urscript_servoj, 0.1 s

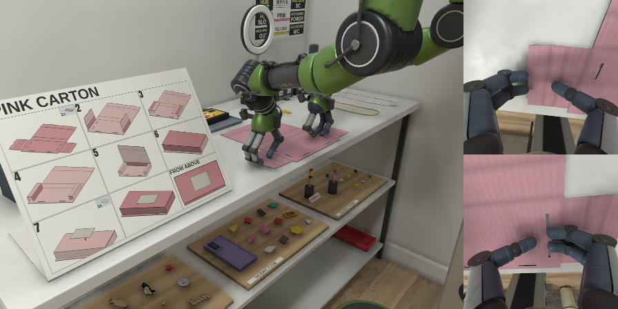R joints 6 -6 79 43 -79 77, 403 -177 -2, 1 3 -100, -6 -100 -3, 13, tips 0 -14 125, 12 16 127, -12 16 126. L joints -13 -1 77 38 -73 89, 417 83 5, 1 6 -100, -6 -100 -6, 32, tips 0 24 130, 12 -25 133, -12 -24 132. Torso joints 805. Base. Camera -123 840 429, 60 -69 -40, -76 -65 0
servoj([0.1087, -0.0967, 1.3820, 0.7462, -1.3852, 1.3387]) # right
rq_move(228) # right
set_thumb([0.000, -0.014, 0.125]) # right
set_index([0.012, 0.016, 0.127]) # right
set_middle([-0.012, 0.016, 0.126]) # right
servoj([-0.2318, -0.0249, 1.3479, 0.6654, -1.2715, 1.5536]) # left
rq_move(191) # left
set_thumb([0.000, 0.024, 0.130]) # left
set_index([0.012, -0.025, 0.133]) # left
set_middle([-0.012, -0.024, 0.132]) # left
set_torso([0.805])
set_base([0.000, 0.000, 0.0000])

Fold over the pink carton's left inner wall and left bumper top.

servoj([0.1098, -0.0860, 1.3394, 0.7557, -1.3706, 1.3194]) # right
rq_move(208) # right
set_thumb([0.000, -0.021, 0.130]) # right
set_index([0.012, 0.019, 0.131]) # right
set_middle([-0.012, 0.019, 0.130]) # right
servoj([-0.3380, -0.0061, 1.3527, 0.4971, -1.2478, 1.7101]) # left
rq_move(221) # left
set_thumb([0.000, 0.026, 0.131]) # left
set_index([0.012, -0.014, 0.128]) # left
set_middle([-0.012, -0.018, 0.129]) # left
set_torso([0.804])
set_base([0.000, 0.000, -0.0002])
